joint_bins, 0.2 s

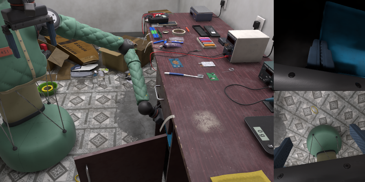R joints 122 37 -92 108 -60 98 -107, 637 -71 1022, 0 0 -100, 0 -100 0, 110. L joints 38 58 -68 94 4 -69 103, 789 558 336, 58 56 -60, 70 -72 1, 2. Torso joints 357. Camera 1282 -318 1298, -54 60 -59, 75 67 0

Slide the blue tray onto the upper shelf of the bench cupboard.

128 128 128 128 128 128 128 255 133 127 125 118 131 135 126 0 128
